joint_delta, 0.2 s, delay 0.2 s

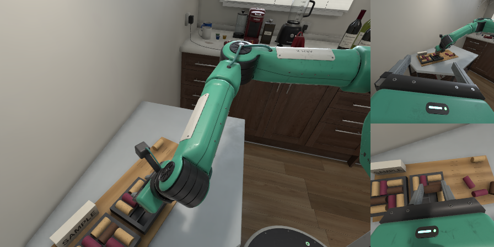R joints 88 3 -105 81 -128 90 102, 683 27 87, 57 -33 -75, -35 -92 14, 46. L joints -15 39 53 128 114 -73 136, 408 423 295, 68 -72 -13, -73 -67 -12, 110. Torso joints 650. Base. Camera 542 306 554, 10 -77 -63, -99 -16 4

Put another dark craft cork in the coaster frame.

R489422497424513528481492 L500500499502499501501500 B500500500
